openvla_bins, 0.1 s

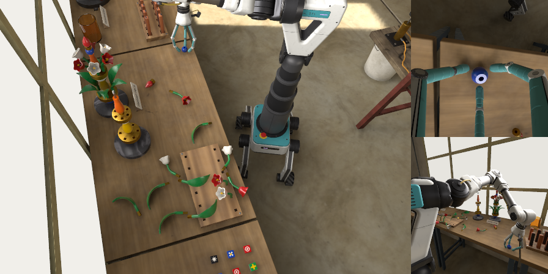R -110 -464 1718, -2 69 73, -6 72 -69, 44, tips 0 -28 200, 24 14 199, -25 15 199. Base. Camera 1289, 1 -49 -87

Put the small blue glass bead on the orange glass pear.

128 128 128 128 128 128 51 128 129 128 127 128 128 129 128 128 128 128 128
